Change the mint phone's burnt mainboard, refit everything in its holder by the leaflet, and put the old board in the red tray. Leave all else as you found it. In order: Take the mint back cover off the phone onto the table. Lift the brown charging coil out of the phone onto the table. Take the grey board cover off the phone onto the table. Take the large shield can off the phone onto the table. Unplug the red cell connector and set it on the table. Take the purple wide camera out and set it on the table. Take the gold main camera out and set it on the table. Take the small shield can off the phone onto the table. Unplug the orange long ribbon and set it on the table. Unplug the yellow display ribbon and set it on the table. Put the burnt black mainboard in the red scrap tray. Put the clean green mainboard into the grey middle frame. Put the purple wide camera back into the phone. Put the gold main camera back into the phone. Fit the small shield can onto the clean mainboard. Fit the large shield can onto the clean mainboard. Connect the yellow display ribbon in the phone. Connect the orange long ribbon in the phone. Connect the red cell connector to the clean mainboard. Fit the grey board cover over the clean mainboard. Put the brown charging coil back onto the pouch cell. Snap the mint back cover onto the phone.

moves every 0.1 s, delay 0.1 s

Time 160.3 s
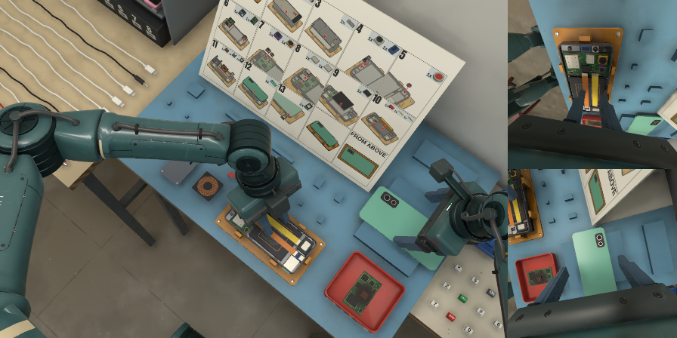C570 R569700301473594521562500579090e579646214 L509705301520593469582501557026e423648313

L486500516498519500500
L486500516497519500500
L486500516497519500500
L486500516498520500500
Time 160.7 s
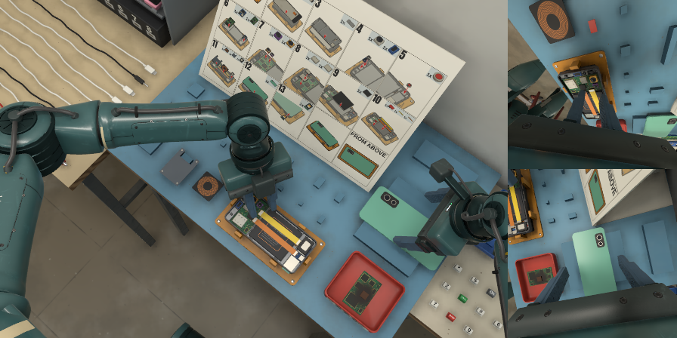C570 R569700301473594521562500579090e579646214 L503705308511591461595503532026e424647313

L486500516498520500500
L486500517498519500500
L486500517498519500500
L486500517498520500500e510494502
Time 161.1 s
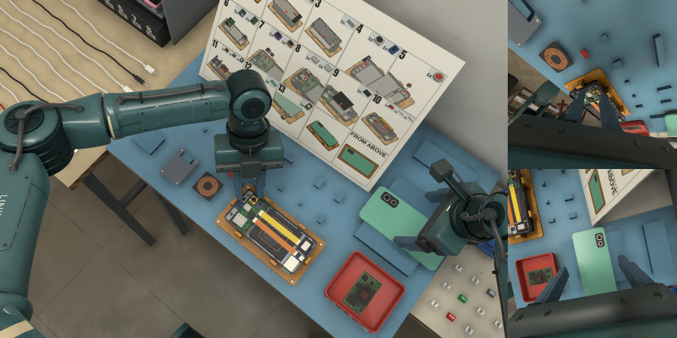C570 R569700300473594521562500578090e579646214 L496705315499590456600503504026e427647314

L486500517498519500500
L487501516498519500500
L488505514498519500500
L490509512498520500500
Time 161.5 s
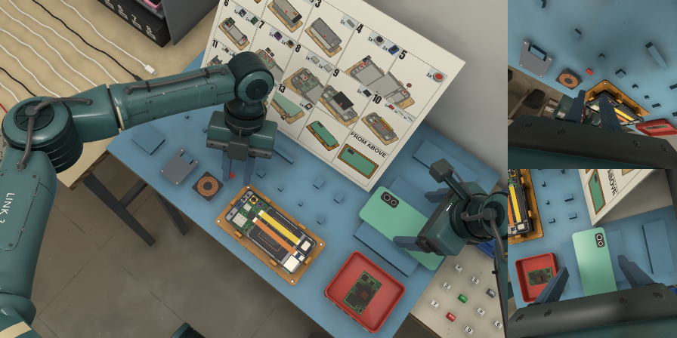C570 R569700300473594521562500579090e579646214 L491705321487589456597502475026e431645314

L493512508498520500500
L496512504498519500500
L498509502498519500500
L499506501498518500500
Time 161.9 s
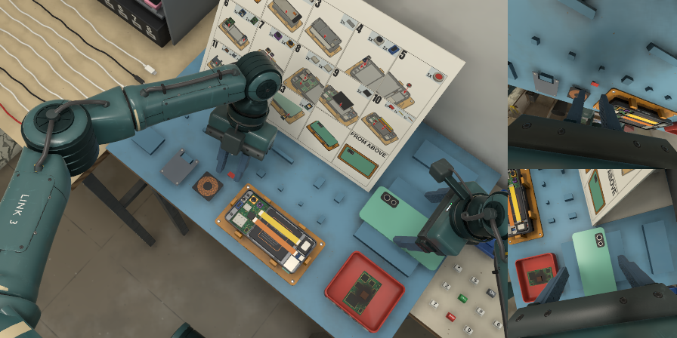C570 R569700301473594521562500578090e579646214 L488709324475587458586500449026e437647313

L500503500499511500500
L500501500500504500500
hold
hold
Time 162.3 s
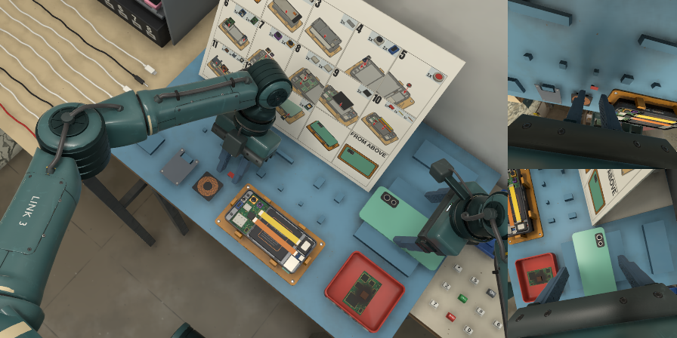C570 R569700301473594521562500578090e579646214 L488711324469587461578500437026e439647313

L501503500
L501507500
L501508499
L500506500
